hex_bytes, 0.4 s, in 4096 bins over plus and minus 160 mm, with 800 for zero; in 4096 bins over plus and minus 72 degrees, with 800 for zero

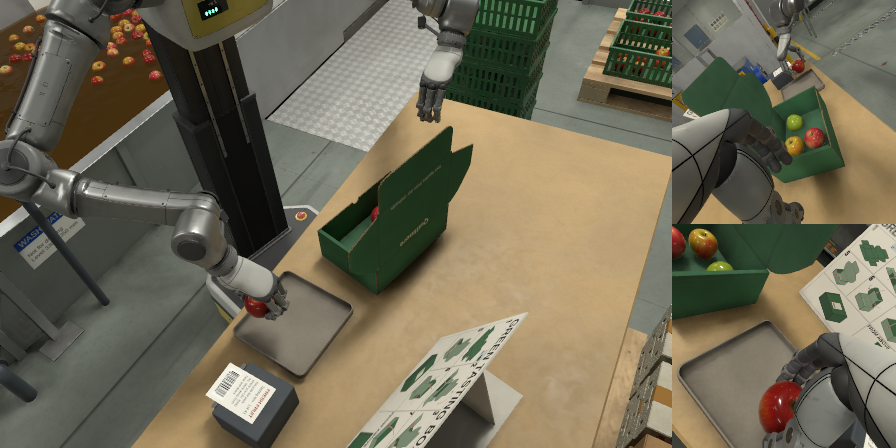R -247 913 602, -16 98 9, 94 18 -29, 52, tips 13 15 134, 25 82 135, 6 85 135, -11 79 131. L 154 784 1037, -3 100 -6, 44 7 89, 43, tips 14 -21 134, 25 -81 136, 6 -80 135, -12 -81 131. Base. Camera 1812, -7 75 66, 100 10 0

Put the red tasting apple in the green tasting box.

B899AD6747D37C4684A3580080080080080080080080080080080080080080080080080080093D800800800800800800800800800800800800800800800
